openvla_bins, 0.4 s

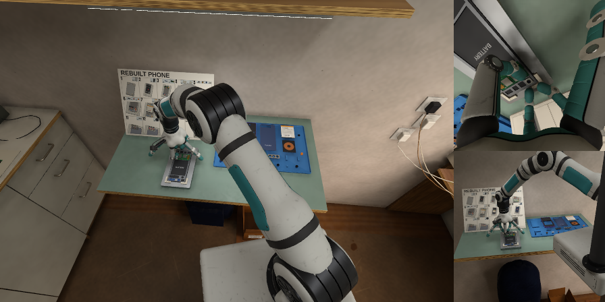R -217 2 998, 0 61 80, 10 -79 60, 28, tips 0 -22 132, 111 -36 130, 13 18 132, -13 17 133, -111 -36 131. Base. Camera 817, 0 -61 -80

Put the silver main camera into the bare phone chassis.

128 125 125 128 128 128 44 128 128 128 128 128 128 128 127 128 128 128 128 128 128 128 128 128 128
